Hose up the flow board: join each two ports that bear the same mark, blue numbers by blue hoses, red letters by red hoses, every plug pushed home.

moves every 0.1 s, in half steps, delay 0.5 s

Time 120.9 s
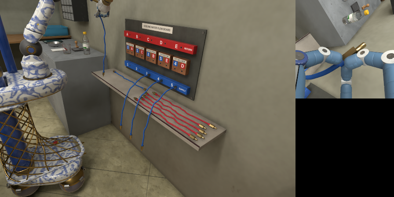C527 R413520602448559562547459578007t500487633i507504625m491509633e371489531

R543586463492532498500i502501503m507490492
R547594479492534498500
R546594485494534499500
R548594486494534499500e515504495
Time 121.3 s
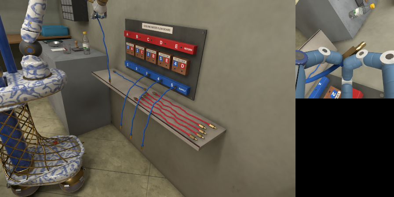C527 R416524578458561567557460572006t500487633i506504624m492510633e361483520

R548592489495534497500
R549588492495536497500
R551586495494538499500
R553584496494538499500
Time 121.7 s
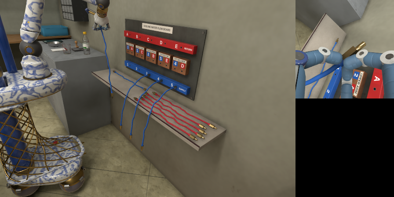C527 R424541571473563573571462559006t500487633i506504625m492509633e361483519

R554580499494538499500
R555576502493538500500
R555574505495538501500
R557570506496538500500
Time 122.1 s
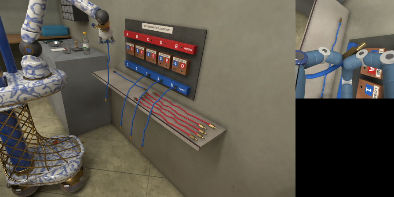C527 R435562568493566575584463540006t500487633i506503625m491509633e366485519

R556566507496540500500
R555562509496540500500
R556562512496538500500t500508494m507489492
R557562513496538500500
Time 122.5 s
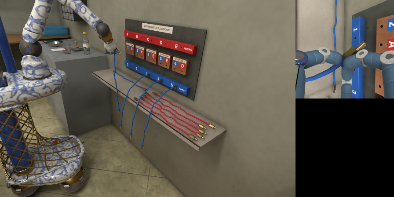C527 R447580568513569571592465517006t500487633i506503625m491509633e373488522

R557560513497538501500
R555556513497536501500
R551552511496534500500
R539540509497526501500
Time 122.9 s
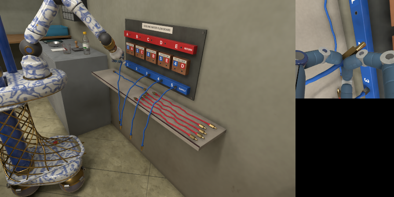C527 R460595569531571563594466491006t500487633i506503625m491509633e381494526

R525524508500518500500
R512510507
R504502505498504499500t500506496i504502504m504491494
hold
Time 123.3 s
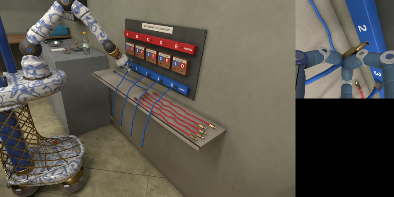C527 R474610571547574548587467465006t500487633i506504625m491509633e391504534

hold
hold
hold
R503500502502502501500i501500502m506493494
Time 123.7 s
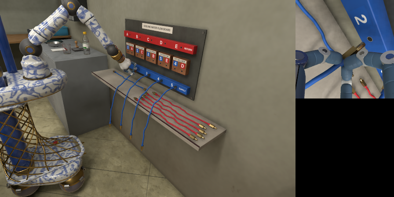C527 R479615572552574542583467455006t500487633i507504625m491509633e393507537

R507500504502506501500
R510502506502508501500
R511500509502506501500t500506496i500499501
R509498505
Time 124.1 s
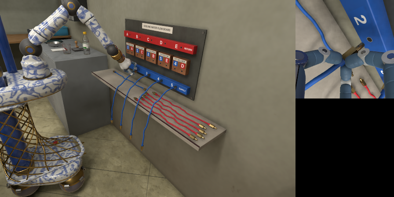C527 R479615572552574541583467455008t500487633i509505627m489508633e393507537

hold
R500500500
hold
Ri500500501m507494495
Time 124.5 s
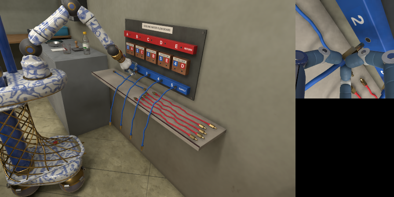C527 R480616573553574540581468451008t500487633i509505627m489508633e393508537

hold
hold
hold
hold
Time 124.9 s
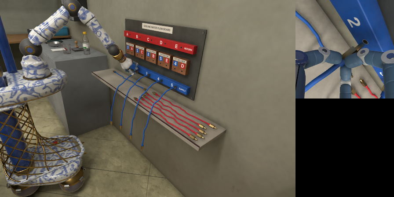C527 R481616573554574540581468451008t500487633i509504627m489508633e394508537

hold
hold
hold
hold
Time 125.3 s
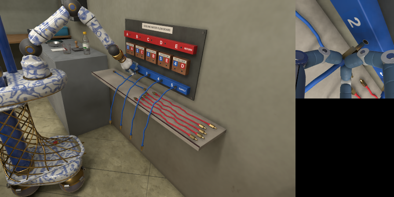C527 R481616573554574540581468451008t500487633i508504626m490508634e394508537

Rt500505497i500501500m507495494
hold
hold
hold
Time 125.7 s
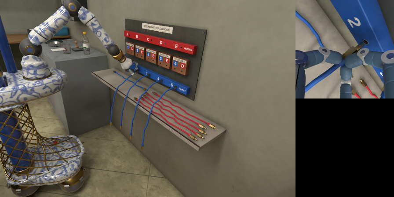C527 R481616573554574540581468451008t500487633i508504626m490508634e394508537

hold
hold
hold
hold
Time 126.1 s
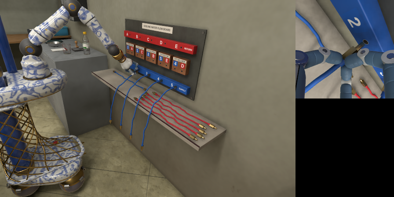C527 R481616573554574540581468451008t500487633i508504626m490509633e394508537

hold
R502498501i499500500
R503496502500498500500
R505496503
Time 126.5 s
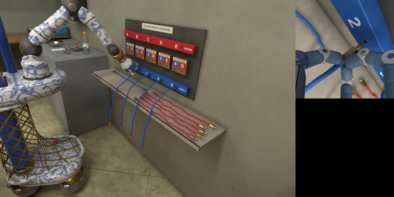C527 R481616573554574540581468450008t500487633i508504626m490509633e394508537

R507498504
R506498506
R506498506501498498500
R502494504503498495500
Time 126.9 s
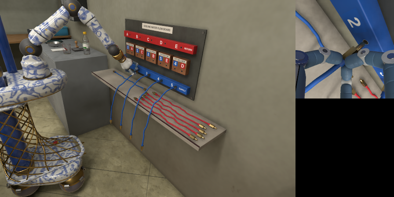C527 R482616573554574540581468450008t500487633i508504626m490509633e394508537

R502488504508500491500t500505497i499499500m508495494
R502484504510500487500t500506496i501500502m509494493
R504482505511500485500t500507496i500500502m510494492
R504484505511500485500i500500501
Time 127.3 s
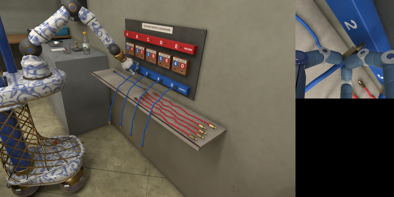C527 R483615574553574540581468451007t500487633i508504626m490509633e395509537

R506486506510500487500
hold
hold
hold
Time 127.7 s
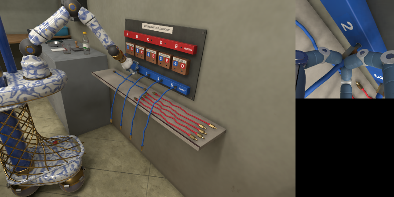C527 R483613574557569544580466450007t500487633i507504626m490509633e393509538

R505500507t500508494i498500499m510491491
R507502511t500509494i498499499m511491491
R512502514
R518500517m511490491
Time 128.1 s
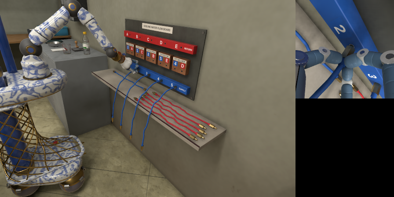C527 R484611575562562548577463448008t500487634i508504627m491510633e393509541

R521496519t500510493i498499499m511489490
R524498523
hold
hold
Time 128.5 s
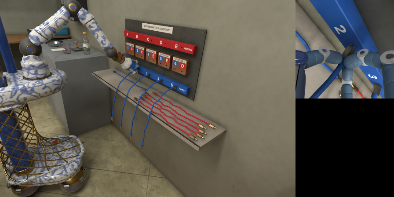C527 R484612575563562547577463448007t500487633i507504627m491510633e393509541

R512498512
R505498507
R501498503
R496498500
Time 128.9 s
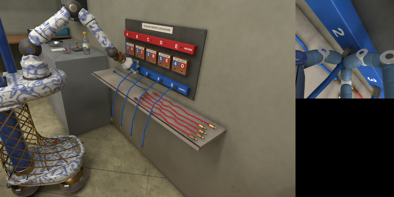C527 R485612576562562547577463448007t500486632i507503625m490509632e394511541

R496498500501500498500
hold
hold
hold
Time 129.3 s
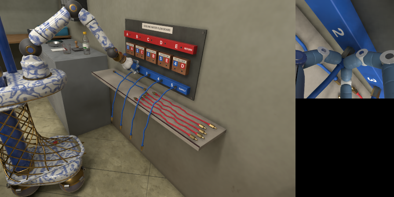C527 R485612576562562547577463448007t500486633i507503626m490509632e394510541

hold
hold
Rt500508495m510491492
Rt500503498i499499499m504496497
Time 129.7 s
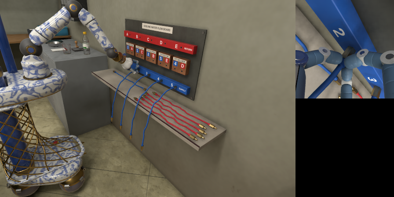C527 R485612576563561548576462448007t500487633i507504627m490510633e393510541

R497498498t500499500i501500500m499500500
R495496497t500498500i501501500m499501500
R490482494t500497500i502502501m498501500
R480468491497496501500t500497500i503502501m497501500
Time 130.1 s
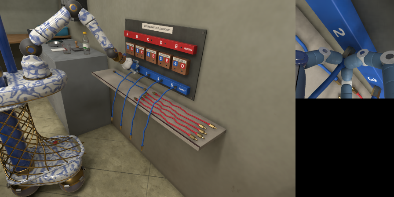C527 R485612576563561548576462448007t500487633i507504627m490510633e393510541

R453460489489488503500t500494500i506503502m495502500
R428456488484478504500t500490499i512507503m490503499e449444472
R416458493481472505500t500486499i517509505m487504499
R415464499481470505500t500485503i519511511m484506504
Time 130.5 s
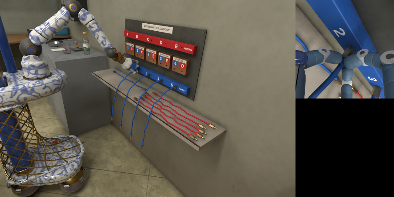C527 R484611576563561548576462448009t500486633i507504626m489511633e393510541

R422476510481468505500t500486509i519511517m484508512
R430486524481466505500t500488512i514508513m486507513
R440498539483466506500t500492509i507504507
R447506548484464507500
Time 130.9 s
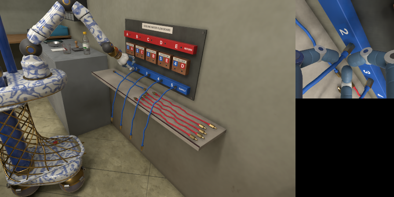C527 R475603574558565549581460457021t500480633i513508629m484512633e385500537

R454510552485464505500
R454514554488464505500
R455514557488464505500t500498500
R457516558487466506500
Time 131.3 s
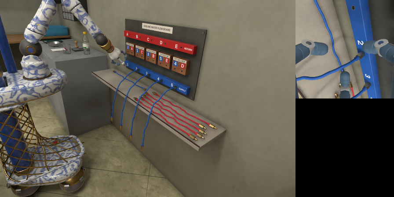C527 R456597577543574551590458487068t500460643i537522646m463522645e374491532

R461516558488466505500
R465520560488464505500
R468522562488464505500
R472526564491464504500
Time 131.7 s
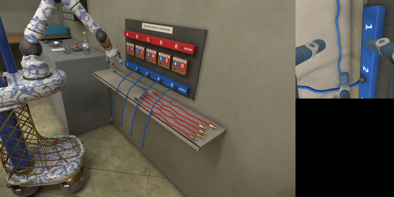C527 R446599587528580553591460512071t500458646i538522647m462522646e373491535

R475528566493464505500
R481532568493464505500
R489536570494464506500
R494540573497464505500
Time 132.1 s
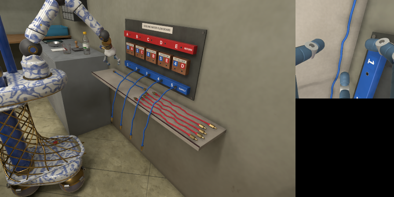C527 R435604601509587549584467543072t500456646i538522647m462522646e374497546

R500542572497466505500
R502542568497468505500
R504534553500476504500
R503522534502484501500
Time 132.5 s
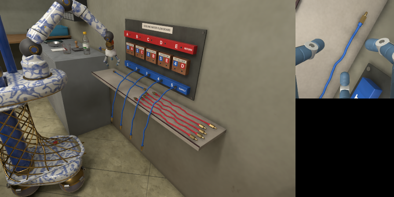C527 R430611616493590543570474567072t500456646i538522647m462522646e379507557

R503510515503492499500
R501502505
hold
hold
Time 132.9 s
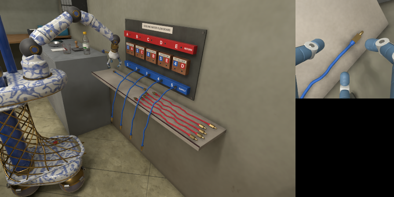C527 R429620631478590537552479583072t500456646i538522647m462522646e386524567

R496504507501506503500
R490512517501512505500
R483520529504520509500
R479526539505528512500e501514505
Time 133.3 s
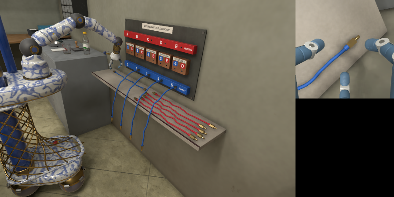C527 R430623634476590537548478585072t500456646i538522647m462522646e387527568

R480528537505528512500
R482526531505524512500
R486528520503514506500
R494530506501506503500
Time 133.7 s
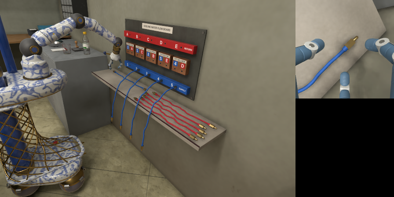C527 R428624636476589538552479583072t500456646i538522647m462522646e387528568

R491522495
R485512486
R473506475
R466502471
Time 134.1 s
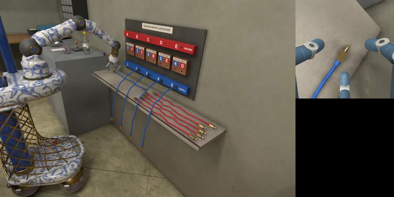C527 R424630644476586546570483570072t500456646i538522647m462522646e387533571

R466500471500500500500
R473500475
R486498485
R496498495
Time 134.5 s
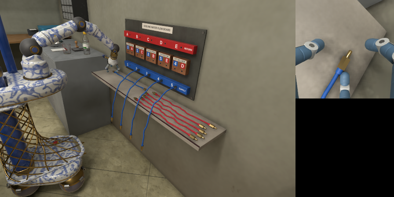C527 R421635643476585546571483569072t500456646i538522647m462522646e386531570

hold
hold
hold
R501500498500498500500t500503497i498499497m503498497
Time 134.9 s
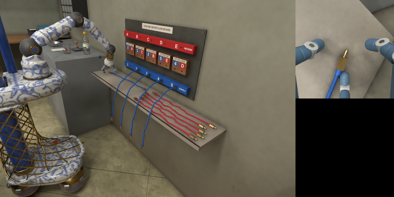C527 R414635637476585547571482568072t500456646i538522647m462522646e384525568

R503500499501494498500t500507492i493496490m508495490
R505500499501488498500t500511489i490494487m510494487
R506498497501484498500t500511490i490494490m509494490
R509498496502480497500t500509494i491495495m509495495
R511500497503476495500i491495498m509495498
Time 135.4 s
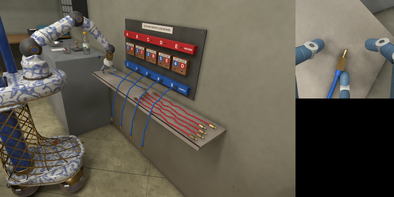C527 R414635637476585546571483568072t500456646i538522647m462522646e384525568

R513508498503474495500t500503499i494497499m505497499
R513512498502472497500t500503499i495497499m505497499
R512512495502472497500t500505500i497498500
R512508495503474495500t500504500i500499500m501500500e518524497
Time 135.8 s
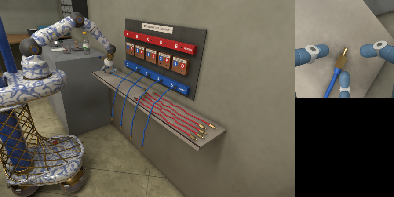C527 R415634636473585545563481575046t500469634i527515634m473515634e386527568

R510504499502478497500t500503499i498499499m502499499e517522494
R508504498501482498500t500501500i499499500m501499501e509522501
R505502499501488498500t500500499i498499499m501499499
R502502501501494498500t500503499i495498498m504498498
